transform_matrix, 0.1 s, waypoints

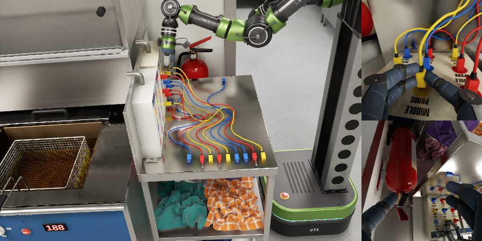R 346 -209 142, 62 29 -73, -42 91 0, 71, tips 0 -45 145, 12 44 147, -12 44 147. L 697 102 182, 10 -19 -98, 17 97 -17, 6, tips 0 11 143, 12 -11 146, -12 -12 146. Base. Camera 580 1410 878, 6 -80 -60, -100 0 -9
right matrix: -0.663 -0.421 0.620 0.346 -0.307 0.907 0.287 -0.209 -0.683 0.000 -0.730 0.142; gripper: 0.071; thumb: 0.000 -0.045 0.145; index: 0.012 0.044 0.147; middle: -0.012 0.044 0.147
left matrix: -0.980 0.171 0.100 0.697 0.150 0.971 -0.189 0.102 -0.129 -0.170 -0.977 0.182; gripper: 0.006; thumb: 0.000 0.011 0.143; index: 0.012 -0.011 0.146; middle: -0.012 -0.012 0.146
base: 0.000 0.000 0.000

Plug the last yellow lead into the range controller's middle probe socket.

right matrix: -0.665 -0.421 0.617 0.345 -0.308 0.907 0.287 -0.209 -0.680 0.001 -0.733 0.142; gripper: 0.072
left matrix: -0.978 0.174 0.117 0.711 0.149 0.970 -0.193 0.102 -0.147 -0.171 -0.974 0.182; gripper: 0.000; thumb: 0.000 -0.014 0.129; index: 0.012 0.009 0.136; middle: -0.012 0.011 0.136
